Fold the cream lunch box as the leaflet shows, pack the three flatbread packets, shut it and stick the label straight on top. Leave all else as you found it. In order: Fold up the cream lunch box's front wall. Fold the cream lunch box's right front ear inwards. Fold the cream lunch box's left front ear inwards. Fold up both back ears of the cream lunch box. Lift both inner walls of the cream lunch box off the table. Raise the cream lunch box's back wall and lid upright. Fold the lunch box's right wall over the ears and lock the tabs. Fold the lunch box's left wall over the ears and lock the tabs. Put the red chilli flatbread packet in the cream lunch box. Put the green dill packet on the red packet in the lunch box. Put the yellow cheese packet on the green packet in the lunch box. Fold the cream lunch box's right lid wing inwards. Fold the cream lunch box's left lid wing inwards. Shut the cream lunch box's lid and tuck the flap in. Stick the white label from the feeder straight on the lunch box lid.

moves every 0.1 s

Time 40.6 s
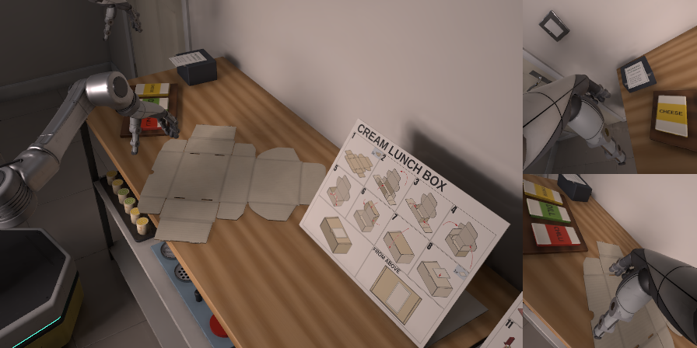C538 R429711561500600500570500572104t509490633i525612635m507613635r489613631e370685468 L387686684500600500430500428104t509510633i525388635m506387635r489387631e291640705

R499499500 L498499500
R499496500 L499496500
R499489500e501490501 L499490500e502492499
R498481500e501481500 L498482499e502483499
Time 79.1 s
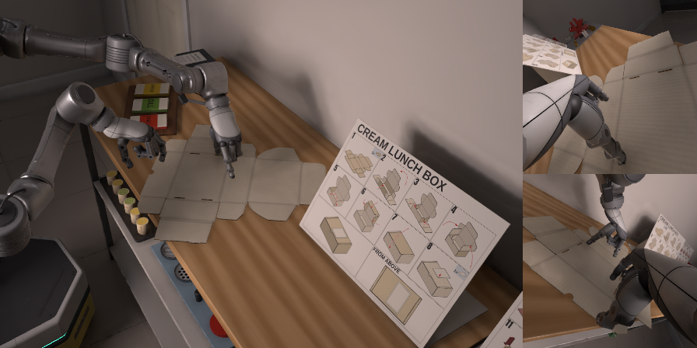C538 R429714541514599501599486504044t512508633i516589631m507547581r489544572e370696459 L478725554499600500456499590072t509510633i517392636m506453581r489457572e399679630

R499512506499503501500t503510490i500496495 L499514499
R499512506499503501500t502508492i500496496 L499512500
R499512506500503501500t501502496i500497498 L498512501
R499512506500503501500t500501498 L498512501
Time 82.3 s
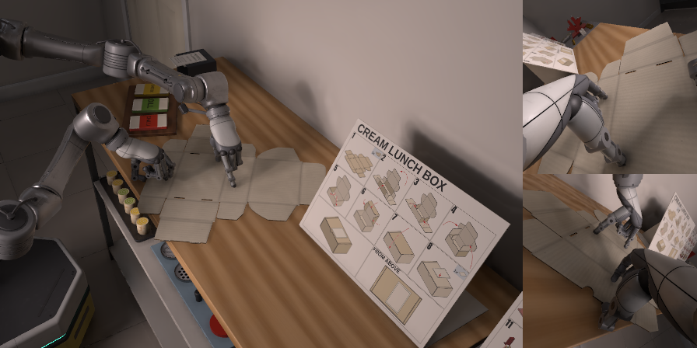C538 R432733545510599500599490496028t515520621i517581623m507547581r489544572e369706466 L478731553501600500456500590076t509512632i516387634m506453581r489457572e398683628

R509502499
R507503498t500502502 Li500502501
Rt501505502
Rt501507501 Li501503501
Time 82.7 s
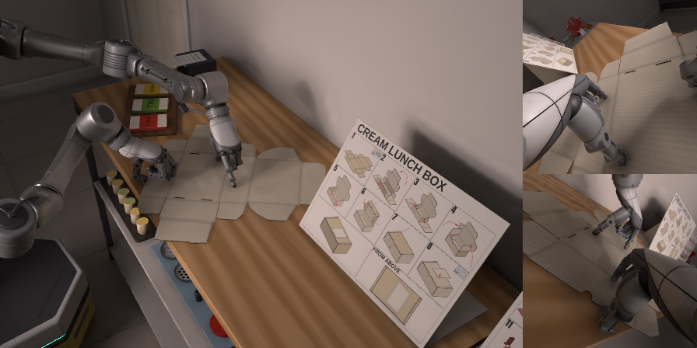C538 R433732545510599500599490496033t514515622i517581623m507547581r489544572e369705466 L478731553501600500456500590076t509512632i516386634m506453581r489457572e398683627

Rt501509501 L499514501i501503501
Rt502510501 Li501504501
Rt502511501 Li501504502
R503504498 Li501505502
Rt502512500
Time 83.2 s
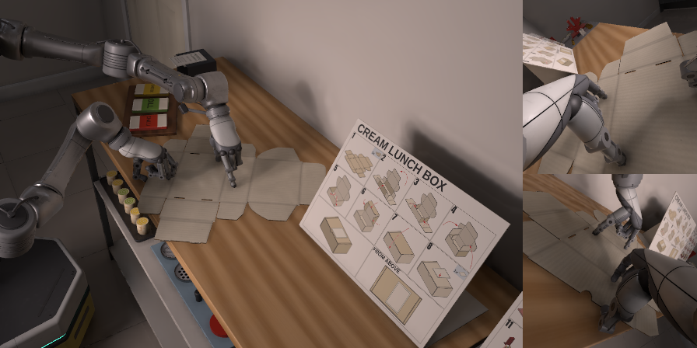C538 R433732545510600500599490495032t514516623i517581623m507547581r489544572e369705466 L478731553501600500456500590076t509512632i516386634m506453581r489457572e398683627

Rt502513500
R503502498499500497500t502514500 Li502505502
R503498498499500495500t503515499e499497496 Li502506502
R504494498500500494500t503515499
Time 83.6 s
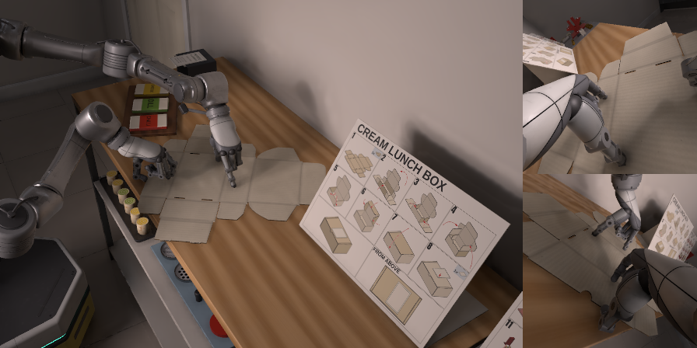C538 R433732545512599499599488495032t514517624i517581623m507547581r489544572e369705466 L478731553501600500456500590076t509512632i516387634m506453581r489457572e398683627

R504492498500500494500t503516498
R504489499500500494500t503517497
R505488500499500495500t503517496
R505492500500500496500t503518495 Li503507502
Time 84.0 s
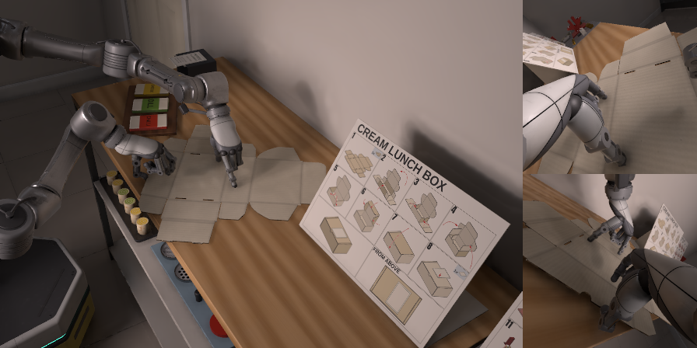C538 R434728544519598499598481495032t514516624i517581623m507547581r489544572e369704465 L478731553501600500456500590076t509512632i515386634m506453581r489457572e399683627

R505496500t504519495
R504499500500500499500t504520495
Rt504521494 Li504508503
Rt504521494 Li504510503
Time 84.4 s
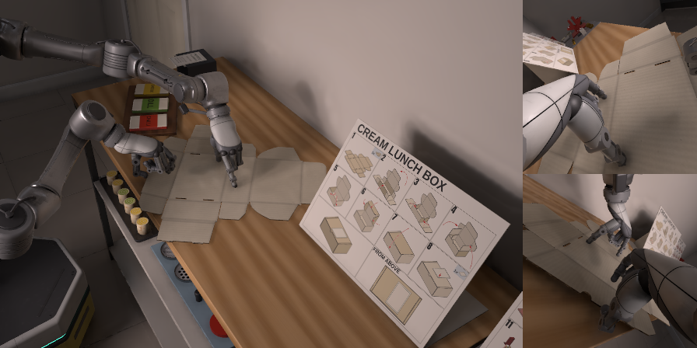C538 R434727544521598499598479496032t514517623i517581623m507547581r489544572e369704465 L478731553501600500456500590076t509512632i515386633m506453581r489457572e398683627

Rt504521494 Li504512503
R505498501t504522494 Li504513504
R507494501t504522494 Li504515504
R510490500 Li505516504
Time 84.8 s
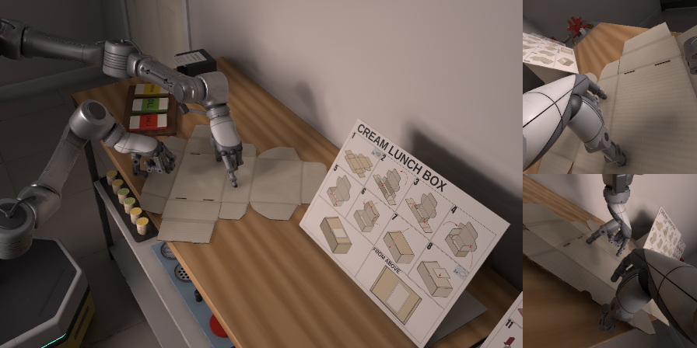C538 R434726544521598499598479496031t514517622i517581623m507547581r489544572e369703465 L479731553501600500456500590076t509512632i515387633m506453581r489457572e398683627

R513488500500500502500
R515488500500500505500 Li505515504
R516490500501500507500
R516493500501500509500t504522496
